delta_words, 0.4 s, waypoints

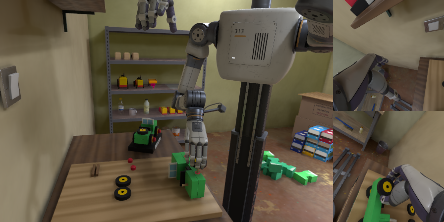R 127 393 693, 0 100 -1, 1 -1 -100, 53, tips 15 12 125, 21 81 126, 4 80 126, -12 73 122, -28 76 109. L -17 -35 506, 0 100 0, 55 0 84, 96, tips 15 12 123, 21 -106 124, 4 -106 125, -13 -107 122, -28 -104 102. Base. Camera 1351, 1 30 96, 100 -3 0

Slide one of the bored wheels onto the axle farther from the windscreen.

R down 22 near 1 tipaway 0 close 15t501517498i499489499m500493499r500500500l500500500 L near 1 B500500500
